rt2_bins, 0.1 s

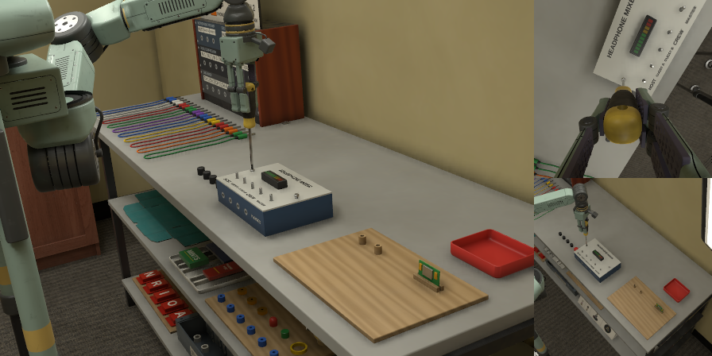R 664 134 223, 0 0 -100, -93 -36 0, 30. Base. Camera -8 -1182 576, 44 83 -34, 86 -50 -8

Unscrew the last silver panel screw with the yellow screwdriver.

0 128 128 128 128 128 172 215 128 128 128
